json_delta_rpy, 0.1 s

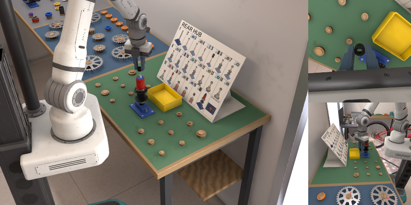R 382 310 139, 0 0 -100, 82 -57 0, 20. Camera 106 -1068 1023, 19 77 -61, 97 -26 -3

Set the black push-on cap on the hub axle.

{"arm": {"position": {"x": -4.2, "y": -18.0, "z": 15.6}, "rotation": {"roll": 0.1, "pitch": -0.6, "yaw": -4.0}, "grip": 0.13}}
